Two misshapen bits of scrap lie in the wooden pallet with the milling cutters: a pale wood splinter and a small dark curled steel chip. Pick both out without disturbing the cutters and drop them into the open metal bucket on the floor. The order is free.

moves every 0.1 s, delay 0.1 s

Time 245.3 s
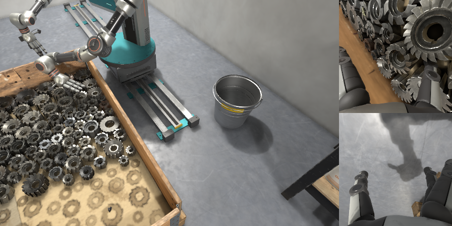C550 R244721590500600500580500440126t500424645i523602629m500574647r477602629e282643664 L352724476558577473431564534126t500577644i523396628m500396628r477397629e400659501

L498500499
L497500500
L497500500
hold
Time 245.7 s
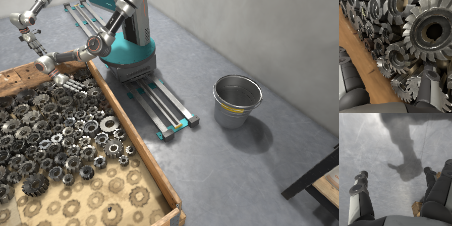C550 R244721590500600500580500440126t500424645i523602629m500574647r477602629e282643664 L351724476559577473431564534126t500576645i523396628m500396628r477397629e398658502

L499501499
hold
L500500499
hold
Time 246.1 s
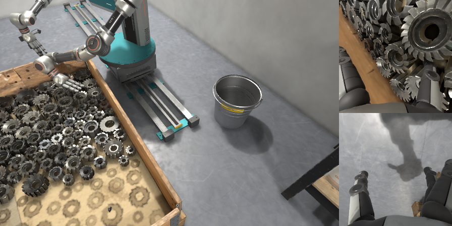C550 R244721590500600500580500440126t500424645i523602629m500574647r477602629e282643664 L350724476559577473431564534126t500575645i523396628m500396628r477397629e398658502

hold
L499501500
L498501500
L498500500
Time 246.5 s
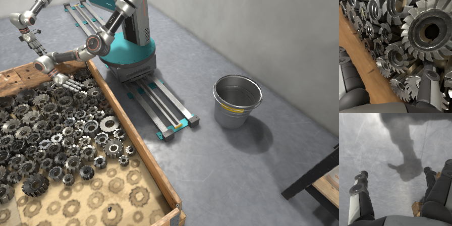C550 R244721590500600500580500440126t500424645i523602629m500574647r477602629e282643664 L350724476559577473431564534126t500576645i523396628m500396628r477397629e397658502

L498500500
L499500499
hold
L502500499
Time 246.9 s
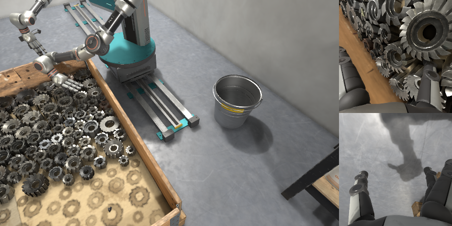C550 R244721590500600500580500440126t500424645i523602629m500574647r477602629e282643664 L349724476559576473431564534126t500576645i523396628m500396628r477397629e397657503

L502500499
hold
hold
hold
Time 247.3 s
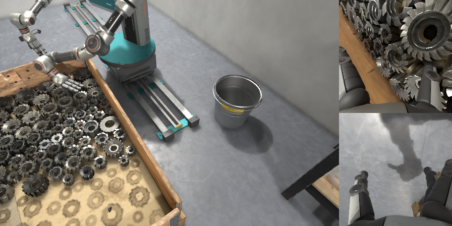C550 R244721590500600500580500440126t500424645i523602629m500574647r477602629e282643664 L350724476558577473431564534126t500576645i523396628m500396628r477397629e397657502

L501500499
L502500498e501498496
L503500498
L503500498
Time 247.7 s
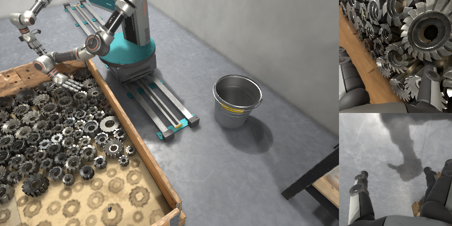C550 R244721590500600500580500440126t500424645i523602629m500574647r477602629e282643664 L350724476558577473431564534126t500577644i523396628m500396628r477397629e398657501

L503501499
L503501499
hold
hold
